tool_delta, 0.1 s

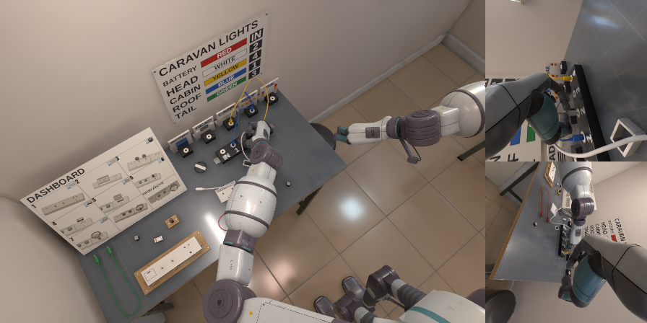R 370 923 515, -7 82 57, -99 0 -13, 8, tips 24 38 133, 26 79 135, 9 55 93. L 8 1053 581, -65 66 39, -50 2 -86, 0, tips 23 -43 134, 33 -67 137, 9 -56 78. Base. Camera 1911, 0 92 40, 100 0 0

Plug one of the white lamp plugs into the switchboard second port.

R500501500500500500499t500500500i500501500m500500500 L502503504499500500501t503482490i498516489m500500500 B500500500
